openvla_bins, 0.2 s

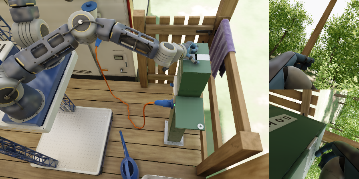R 286 -154 826, 86 36 37, 13 -85 51, 45, tips 10 -1 99, 12 77 99, 5 36 62, -9 34 55. L -165 -500 841, 67 56 -49, -60 80 8, 81, tips 13 10 103, 18 -89 104, 3 -89 105, -11 -90 102. Camera 1757, -9 -52 -85

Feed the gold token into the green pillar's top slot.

127 128 127 128 128 128 141 129 128 128 129 128 129 128 128 128 128 128 128 128 128 128 128 128 128 255 128 128 128 128 128 128 128 128 128 128 128 128
